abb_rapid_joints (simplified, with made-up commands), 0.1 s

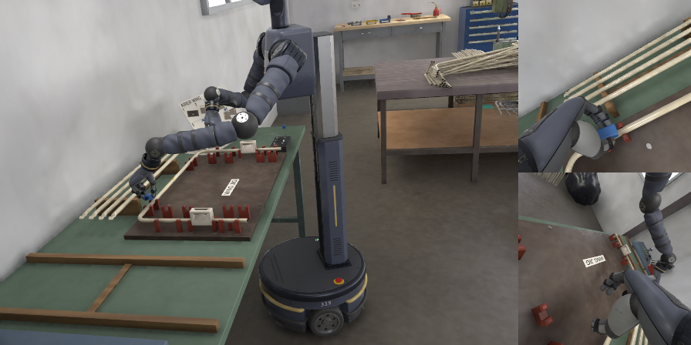R joints 19 31 -42 122 56 -72 -47, 382 -29 946, 25 9 -97, -13 99 6, 50, tips 15 14 124, 24 79 125, 6 79 125, -10 40 66, -21 39 60. L joints 47 37 -43 56 70 -55 -14, 657 322 893, -12 -13 -98, -95 31 7, 18, tips 15 -29 125, 23 -60 126, 6 -62 125, -10 -43 56, -22 -42 51. Torso joints 801. Base. Camera 400 1929 1562, -9 -92 -37, -98 14 -11
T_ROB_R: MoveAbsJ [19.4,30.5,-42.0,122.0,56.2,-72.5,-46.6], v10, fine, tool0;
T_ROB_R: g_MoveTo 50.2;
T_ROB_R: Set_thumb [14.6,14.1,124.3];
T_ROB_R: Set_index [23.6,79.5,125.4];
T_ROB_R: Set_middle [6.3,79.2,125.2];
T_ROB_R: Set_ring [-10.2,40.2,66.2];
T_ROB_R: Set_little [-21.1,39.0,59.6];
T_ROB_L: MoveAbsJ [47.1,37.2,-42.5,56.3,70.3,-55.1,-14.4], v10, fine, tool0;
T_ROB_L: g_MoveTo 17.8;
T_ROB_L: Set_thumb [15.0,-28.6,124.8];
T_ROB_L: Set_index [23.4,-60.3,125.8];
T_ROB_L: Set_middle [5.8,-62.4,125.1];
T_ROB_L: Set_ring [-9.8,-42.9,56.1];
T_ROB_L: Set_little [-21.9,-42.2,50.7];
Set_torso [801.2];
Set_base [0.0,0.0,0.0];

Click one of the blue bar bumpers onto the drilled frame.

T_ROB_R: g_MoveTo 50.1;
T_ROB_R: Set_thumb [14.7,13.7,124.3];
T_ROB_R: Set_index [23.5,79.5,125.4];
T_ROB_R: Set_middle [6.2,79.7,125.2];
T_ROB_R: Set_ring [-10.3,40.0,65.6];
T_ROB_R: Set_little [-21.6,38.7,59.6];
T_ROB_L: MoveAbsJ [46.4,36.9,-42.8,56.3,68.3,-54.0,-10.2], v60, fine, tool0;
T_ROB_L: g_MoveTo 2.9;
T_ROB_L: Set_thumb [17.3,-40.5,121.8];
T_ROB_L: Set_index [22.1,-51.7,123.0];
T_ROB_L: Set_middle [5.6,-59.1,123.9];
T_ROB_L: Set_ring [-9.9,-43.2,56.1];
T_ROB_L: Set_little [-21.6,-42.2,50.6];
